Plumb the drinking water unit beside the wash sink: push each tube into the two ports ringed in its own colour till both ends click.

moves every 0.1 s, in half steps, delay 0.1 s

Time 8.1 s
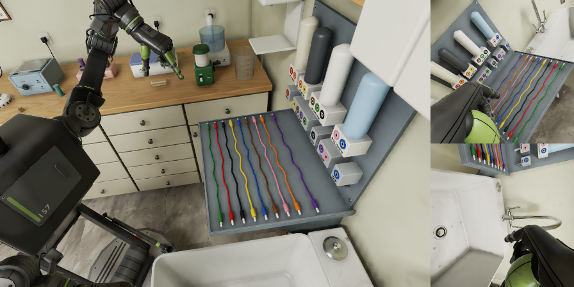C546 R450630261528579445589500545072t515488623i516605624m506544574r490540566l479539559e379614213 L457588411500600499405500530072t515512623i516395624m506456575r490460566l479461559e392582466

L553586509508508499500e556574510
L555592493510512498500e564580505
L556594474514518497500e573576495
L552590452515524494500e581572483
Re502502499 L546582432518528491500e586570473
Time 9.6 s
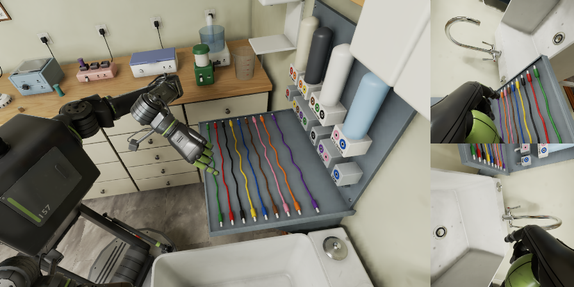C546 R450631261528579445589500545072t515488623i516605624m506544574r490540566l479539559e379614213 L481631359549582529449500586072t515512623i516395624m506456575r490460566l479461559e448615437

L492498469505512490500e515498479
L494498485502506495500
hold
hold
hold
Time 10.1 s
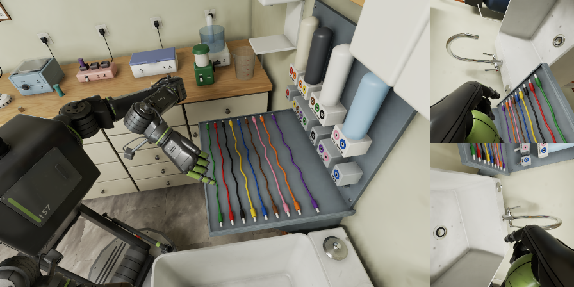C546 R450631261528579445589500545072t515488623i516605624m506544574r490540566l479539559e379615213 L481631354555579528455500589072t515512623i516395624m506456575r490460566l479461559e450614434

hold
hold
hold
L496498501
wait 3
B503504506
B511512520
L501498504 B519521536
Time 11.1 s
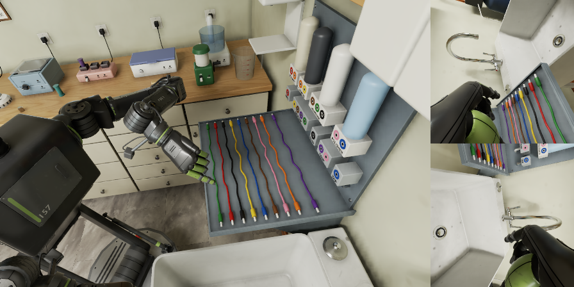C546 R452630262529579446588500547072t515488623i516605624m506544574r490540566l479539559e384615215 L481630356554579529453500588072t515512623i516395624m506456575r490460566l479461559e450614438

B526530550
B531538560
B535542566
B536543569
B535542568
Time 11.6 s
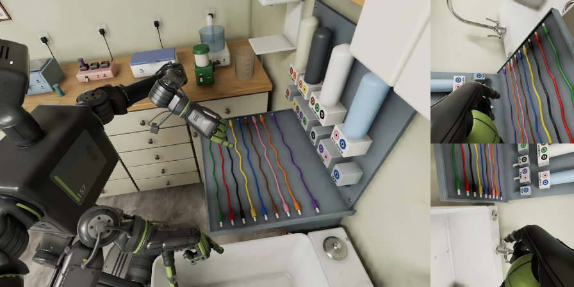C546 R488631299539579453577500564072t515488623i516605624m506544574r490540566l479539559e434615240 L496631397547579539436500577072t515512623i516395624m506456575r490460566l479461559e447614472

B531539562
B527533553
B520524540
B513514525
hold
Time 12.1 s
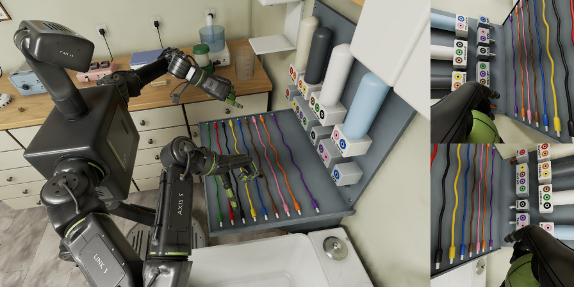C546 R512631340548579461562501578072t515488623i516605624m506544574r490540566l479539559e467614266 L501631438538579547422500562072t515512623i516395624m506456575r490460566l479461559e440614497

hold
L497496493502500499500
hold
hold
hold
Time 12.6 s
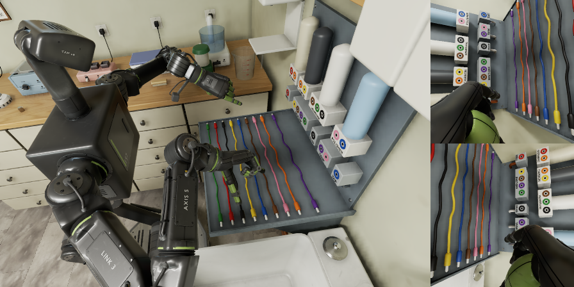C546 R513631339548579462562500579072t515488623i516605624m506544574r490540566l479539559e468615267 L501630437538579548421500562072t515512623i516395624m506456575r490460566l479461559e440614497

hold
hold
hold
hold
R503502501500504500500t500506502i500494502 L503502501500496500500t500494502i500506502
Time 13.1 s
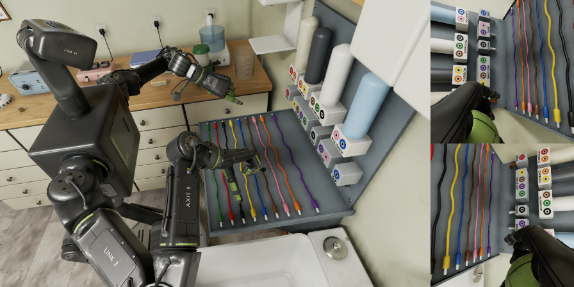C546 R513631340548579462562500579072t515488623i516605624m506544574r490540566l479539559e468615267 L501630438538579548421500562072t515512623i516395624m506456575r490460566l479461559e440614497

R509508501500508500500t500512501i500489501 L509510501499492498500t500488501i500511501
R516518502501514497500i500488501 L517520500499486496500i500512501
R524526501501520497500t500511499i500489496 L525526503499480496500t500489499i500511496
R533536502501526497500t500509495i500488489 L536536503499472496500t500491495i500512489
R541542501502532495500t500511489i500487483 L542542503498468494500t500489489i500513483
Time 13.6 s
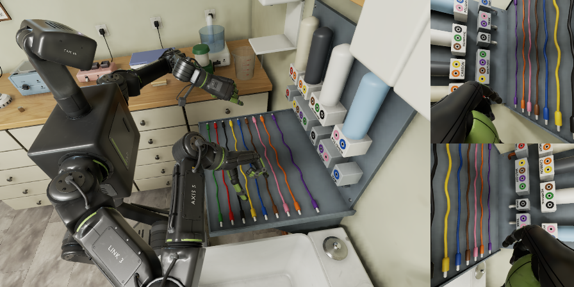C546 R517635340544579457571499570049t515502624i516589623m506544574r490540566l479539559e472618272 L506636439533579552414502551049t515498624i516411623m506456575r490460566l479461559e445618493

R548544501502534495500t501512484i501489486 L548546502498464494500t501488484i501511486
R550544502502534495500t501510487i501490493 L552546505500464494500t501490487i501510493
R553544505502536495500t501512492i501490498 L556546506500464494500t501488492i501510498
R558544505502536495500t500510497i501488500 L561544506499464492500t500490497i501512500
R569542505502536495500t501512499i501493500 L571544506497464493500t501488499i501507500
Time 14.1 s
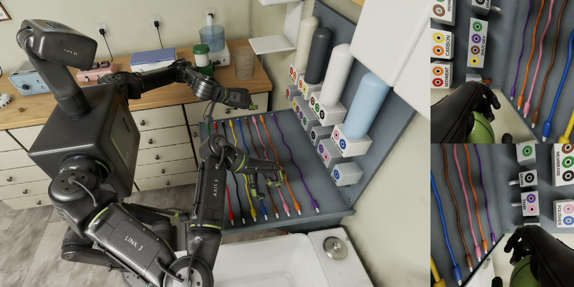C546 R533649340529578445592494539019t517522607i517568608m506543574r490540566l479539559e478626284 L522651441516578561402507516019t517478607i517432608m506456575r490460566l479461559e455626482

R577540504500534496500i501495500e525512559 L578542508497466493500i501505500e540514443
R578534506500528496500i501496500e525502557 L578534508500470494500i501503500
R573524506502522495500t500500499i500499500e521500554 L574522507500478496500t500500499i500501500
R561514506503514497500t500502497i501491496m500500499r500501498l500500499e517502549 L562512506499484496500t500498497i501509496m500500498r500500498l500500499
R547506505501508497500t500499500i500499500m500500501r500501500l500501500 L549504504499490496500t500501500i500501500m500501500r500500499l500499500
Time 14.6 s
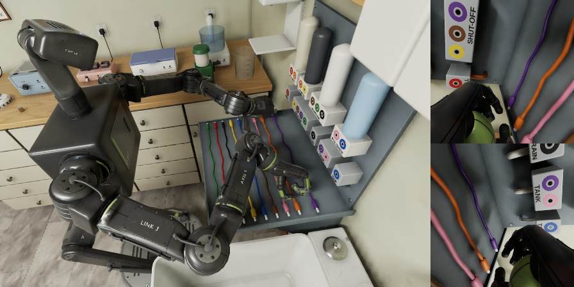C546 R551658342517578440598492516009t517530606i518563608m506543574r490540566l479539559e484627299 L540660443503578563401511492009t517470606i518437608m506456575r490460566l479461559e465628467

R534500504501504497500t501504499i501494498m500500499r500500499 L532500505t501495499i501506498m500500499
R520498503t501514495i502489495m500500497r500500498l500500498 L519498503499498498500t501486494i502511494m500500497r500500498l500499498
Rt500501501i499502501m500500501r500500501l500499500 L509498501t500499501i499498501m500500501r500500501l500500501
R500496500500500500500m500500502r500500501 Lr500500501l500501501
Lm500500502
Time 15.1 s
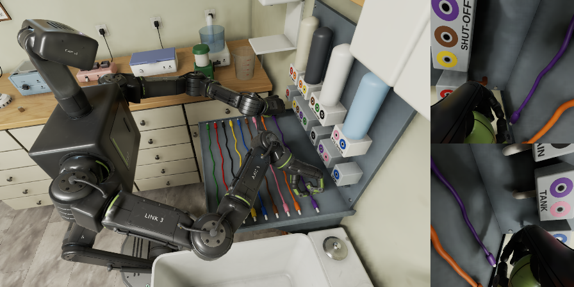C546 R558659343515578440599491513000t518537604i519556606m506543573r490540565l478539558e485627302 L547660444501578562402512487000t518463604i519444605m506457573r490460565l478460559e467628464

hold
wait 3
R496498501
hold
hold
hold
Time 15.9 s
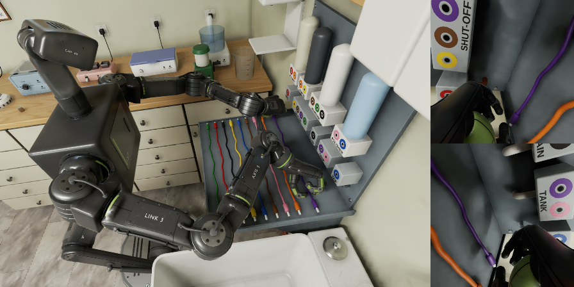C546 R558659343515578440599491513006t518532607i518562608m506543575r490540566l478539559e485627303 L547660444502578562401512488006t518468607i518438608m506457574r490460566l478461560e467628464

R508512503500500496500 L503510497501502502500
R519524505502498493500 L510522494500504504500
R519530503502498493500 L510530494500504506500
R512528502 L507526495
R503522501500500496500 L501520497
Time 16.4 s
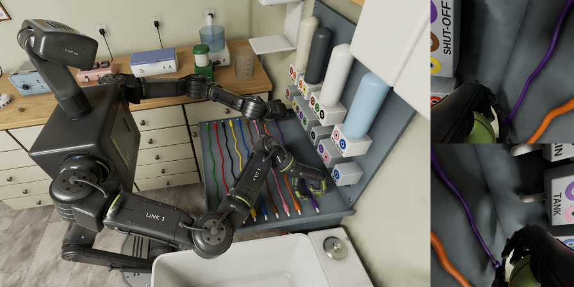C546 R562665344519578441598487514006t518532607i518562608m506543575r490540566l478539559e485630304 L549667442500578562401508490006t518468607i518438608m506457574r490460566l478461560e467630461

R498512501 L498512501
hold
R497500499
L499498498
hold
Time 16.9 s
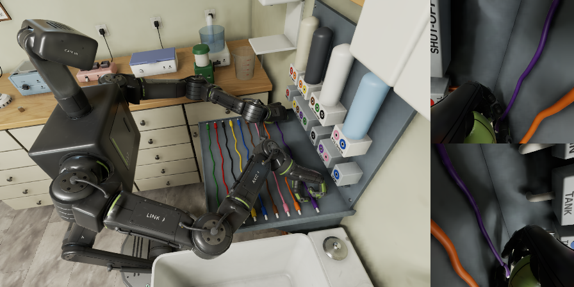C546 R562667344520578441598485514006t517532606i518562608m506543575r490540566l478539559e484631305 L549668443500578562401509490006t518468607i518438608m506457574r490460566l478461560e467631461

Rt500505500i500495500 L497498499t500495500i501505500
R498502501 L497500499
R498504501i501495500 L498502501i501505500
Ri501495500 Li500505500
R499502498i501495500 L497500499t500499500i500505500
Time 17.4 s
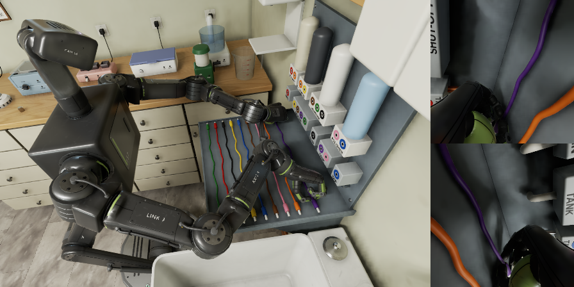C546 R562667344520578441598485514000t516536606i519556609m506543574r490540566l478539559e484631305 L549669443500578562401509490000t518463607i519445608m506457574r490460566l478461560e467631461

Rt502500499i501496498 Lt500499500i500505500
Rt502509495i502489493m500500497r500500498l501501498 Lt500497500i501505500
R497504499t503517490i503483488r500500497 Lt500496500i501505499
Rt503518490i503482488m500500497l501501497 L498502501t500495499i500501499
Rm500500497r500500497 Lt501495497i501505497
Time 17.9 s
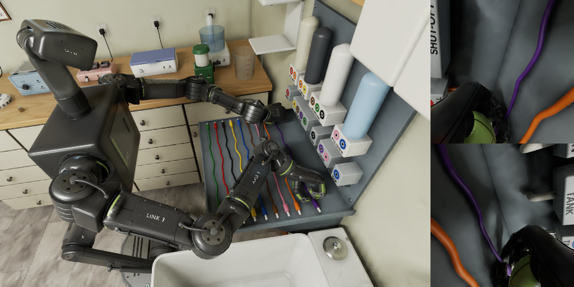C546 R562668344520578441598485514000t517538605i519554607m506543572r490540563l479540557e484632305 L549669442501578562401509490000t517463608i519447609m506457574r490460566l478461560e467631461

Rm500500497r500500497l500500498 Lt502488492i503512491m500500497r500500497l501499498
Rm500500497l500500498 Lt503482488i504519487
Rt503517490m500500497r500500497l500500498 Lt503480487i505519486m500500497r500500497l501499497
Rm500500497l500501498 Lm500500497r500500497
Rm500500497r500501497l500501498 Lm500500497r500500497l500500498
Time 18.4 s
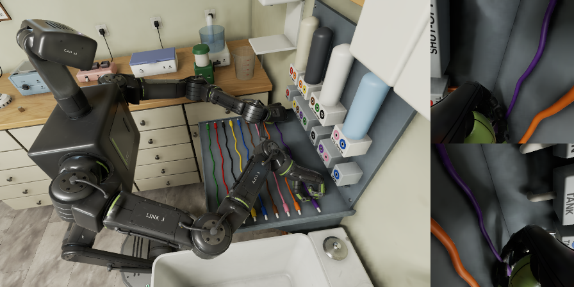C546 R562668344520578441598485514000t517538605i519554608m506543567r490540559l479540554e484632305 L549669442500578562401509490000t517462607i519447609m507456570r490460563l479460557e467631461

Rm500500497l500501498 Lm500500497r500500497l500500498
Rr500501498l500501498 Lm500500497r500500497l500500498
Rm500501498r500501498 Lm500500497l500499498
Rl500501499 Lm500500497r500499497l500499498
R498500501m500501499r500501499 L498500501m500500497l500499498
R497492499r499502499 L498490501m500499498r500499498l500499498
